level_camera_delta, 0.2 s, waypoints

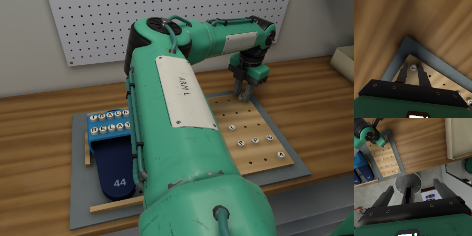R 421 166 484, 0 100 0, 99 0 15, 110. L 218 528 665, 0 100 0, 61 0 -79, 28. Camera 565, 2 69 72, 100 -3 0

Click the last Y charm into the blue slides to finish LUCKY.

R500500500500500500500 L500500501500500500472
